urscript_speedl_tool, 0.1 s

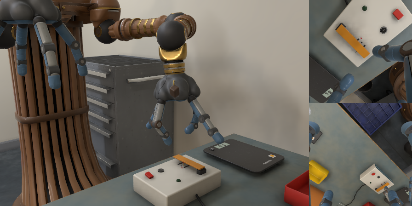R -261 94 632, 0 100 0, 78 0 63, 195, tips 0 -110 179, 109 0 179, 0 109 179, -109 0 179. L 70 299 781, 9 99 -9, -77 1 -63, 58, tips 0 45 177, 141 0 162, 0 -32 163, -141 0 162. Camera 428, 0 25 97, 100 1 0

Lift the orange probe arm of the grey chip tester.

speedl(in_tool([0.000, -0.001, 0.000, 0.00, 0.00, 0.00]), a=5) # right
rq_move(0) # right
set_thumb([0.000, 0.000, 0.000]) # right
set_index([0.000, 0.000, 0.000]) # right
set_middle([0.000, 0.000, 0.000]) # right
set_ring([0.000, 0.000, 0.000]) # right
speedl(in_tool([-0.006, 0.012, 0.080, 0.00, 0.00, 0.00]), a=5) # left
rq_move(197) # left
set_thumb([0.000, -0.035, -0.037]) # left
set_index([0.000, 0.000, 0.000]) # left
set_middle([0.000, 0.000, 0.000]) # left
set_ring([0.000, 0.000, 0.000]) # left
